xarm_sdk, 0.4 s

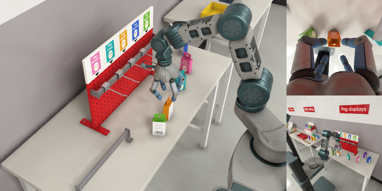R 522 -85 148, -13 -5 -99, -56 -82 12, 65, tips 0 -42 157, 42 0 157, 0 42 157, -42 0 157. Base. Camera 95 866 1073, 37 -64 -67, -87 -50 0
arm.set_servo_cartesian([522.2, -85.2, 147.6, 173.0, 4.6, -35.1])
arm.set_gripper_position(347)
arm.move_thumb(0.0, -42.4, 157.2)
arm.move_index(42.4, 0.0, 157.1)
arm.move_middle(0.0, 42.1, 157.2)
arm.move_ring(-42.5, 0.0, 157.1)
base.move(0.0, 0.0, 0.0)

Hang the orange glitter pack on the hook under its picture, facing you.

arm.set_servo_cartesian([521.5, -85.3, 107.3, 170.1, 7.4, -36.0])
arm.set_gripper_position(349)
arm.move_thumb(0.0, -41.8, 157.3)
arm.move_index(42.9, 0.0, 157.0)
arm.move_middle(0.0, 42.4, 157.0)
arm.move_ring(-42.3, 0.0, 157.0)
